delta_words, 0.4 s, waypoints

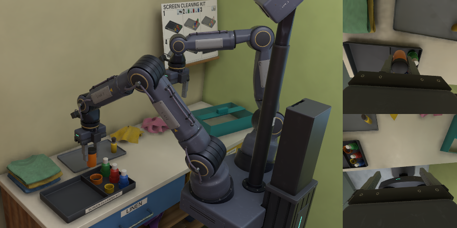R 50 562 1393, 0 100 0, 69 0 72, 110. L -256 749 1215, 0 100 0, 69 0 73, 38. Base. Camera 854, 3 41 91, 100 -7 0

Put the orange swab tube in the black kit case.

R right 0 tipaway 0 L right 18 down 17 near 20 tipaway 0 close 6 B500500500
